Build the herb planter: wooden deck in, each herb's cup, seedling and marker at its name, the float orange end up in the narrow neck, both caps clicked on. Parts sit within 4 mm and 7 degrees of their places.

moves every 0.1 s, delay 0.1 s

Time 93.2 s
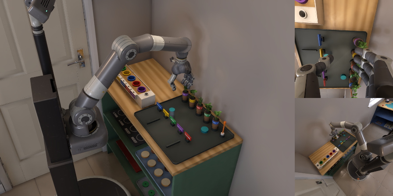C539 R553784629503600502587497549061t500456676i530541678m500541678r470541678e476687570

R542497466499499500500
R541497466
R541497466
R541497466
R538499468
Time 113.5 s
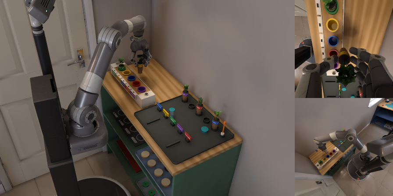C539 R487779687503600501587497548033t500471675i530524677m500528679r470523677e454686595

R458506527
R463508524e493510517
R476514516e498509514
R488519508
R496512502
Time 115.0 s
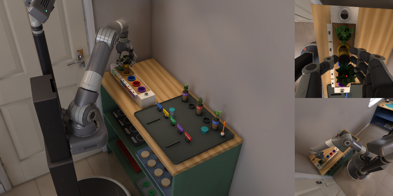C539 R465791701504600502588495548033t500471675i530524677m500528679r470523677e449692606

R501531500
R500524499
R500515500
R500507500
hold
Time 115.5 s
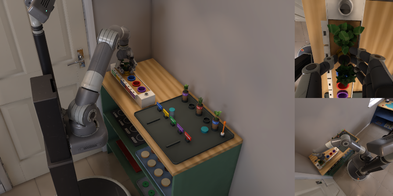C539 R465803701504600502588496548033t500471675i530524677m500528678r470523677e451696610

hold
Rt500502500m500497499
Rt500501500m500499500
Rt500499500i500502500m500502500r500502500
Rt500497500i500503500m500503500r500503500
Rt500496500i500505500m500504500r500505500
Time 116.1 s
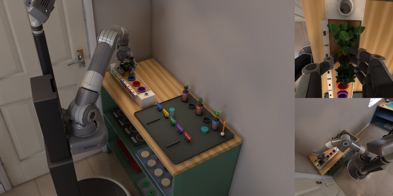C539 R465803701504600502588495547036t500470676i530525677m500530679r470524678e451696610

Rt500492500i500509500m500507500r500511500
Rt500488500i500514501m500511500r500515501
hold
Ri500508500
Rr500503500
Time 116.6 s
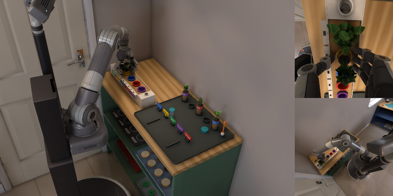C539 R465803701504600502588495547059t500459676i530539678m500541679r470539678e451696610

hold
hold
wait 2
R500489500
R500476500
R500461499
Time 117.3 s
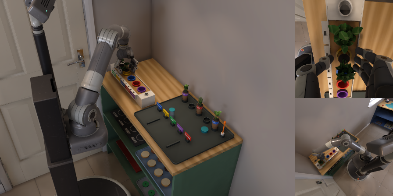C539 R465798702504600502588495547061t500457676i530542678m500542679r470541678e451695608

R501454498
R506456495
R512466490
R522482480
R531495472
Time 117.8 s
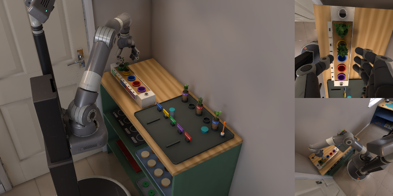C539 R469779698504600502588495548062t500457676i530542678m500542679r470541678e449689603

R538501467
R540502466
R539501465
R539501465499499501500
R539502465
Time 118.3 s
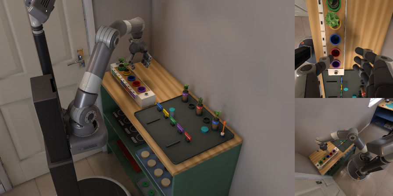C539 R490780680504600502588496548062t500457676i530542678m500542679r470541678e453683591

R540502465500500500500e512496480
R540502465
R540502464
R539502465
R539502465
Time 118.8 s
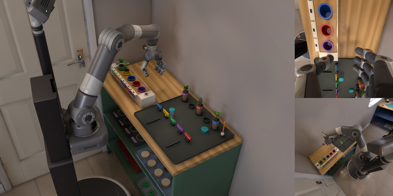C539 R514781658503600502587496548062t500457676i530542678m500542679r470541678e460681578

R539501465
R540501466
R540502466499500500500
R540502465
R539502465
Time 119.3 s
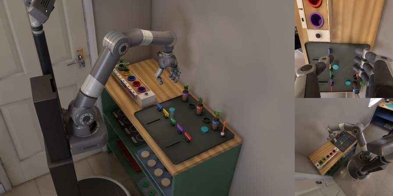C539 R534782641503600501587497548062t500457676i530542678m500542679r470541678e465681573

R539502465500500500500
R539502465
R540502465
R540502465500499500500
R540502465
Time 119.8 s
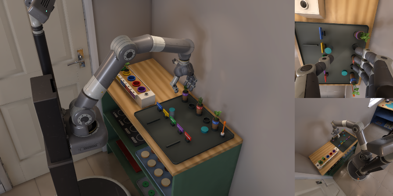C539 R556783621503600502587497549062t500457676i530542678m500542679r470541678e474685568

R539502465
R539502465
R539502465
R540502465
R539502466
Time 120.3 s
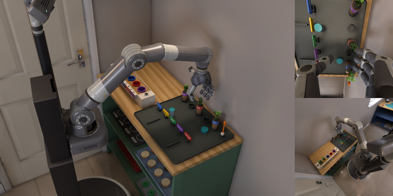C539 R578784602502600502587497549062t500457676i530542678m500542679r470541678e486694563

R539502466
R538502467
R534503470500500500500
R524505478
R514507487
